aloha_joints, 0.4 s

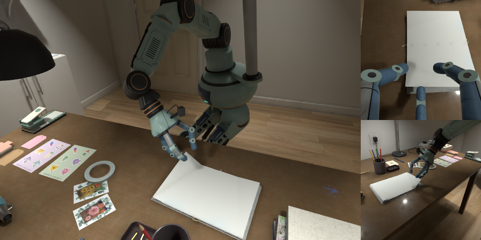R joints -39 51 68 40 58 8, 370 531 74, -37 52 -77, 93 20 -31, 50, tips 0 -33 146, 29 17 147, -28 17 147. Torso joints 193. Camera 559 1021 517, -29 -80 -52, -93 37 -5
[-0.677, 0.893, 1.183, 0.706, 1.009, 0.145, 0.35, 0.000, -0.033, 0.146, 0.029, 0.017, 0.147, -0.028, 0.017, 0.147, 0.193]

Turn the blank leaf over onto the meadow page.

[-0.688, 0.876, 1.196, 0.676, 0.993, 0.168, 0.36, 0.000, -0.033, 0.147, 0.029, 0.016, 0.147, -0.028, 0.017, 0.147, 0.193]
